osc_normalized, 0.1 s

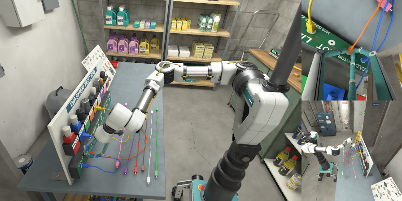R 730 155 81, 52 10 -85, -19 98 0, 7, tips 0 -17 196, 8 0 201, 3 3 198. Base. Camera 394 642 783, 10 -81 -57, -99 -16 6

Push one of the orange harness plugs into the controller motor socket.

[0.000, 0.000, 0.000, 0.000, 0.000, 0.000, 0.83, 0.000, 0.000, 0.000, 0.000, 0.000, 0.000, -0.013, 0.006, 0.006, 0.000, 0.000, 0.000]
